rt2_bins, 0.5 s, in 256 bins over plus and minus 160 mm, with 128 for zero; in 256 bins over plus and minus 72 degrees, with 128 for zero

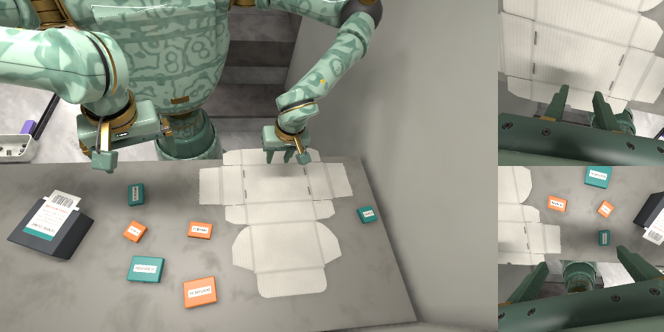R 460 -118 274, 0 0 -100, 0 -100 0, 110. L 472 205 118, 0 -1 -100, -27 -96 1, 40. Base. Camera 750 -39 685, -43 24 -87, 36 93 8

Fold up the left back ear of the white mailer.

0 128 128 128 128 128 128 0 128 128 128 128 128 128 163 152 150 128
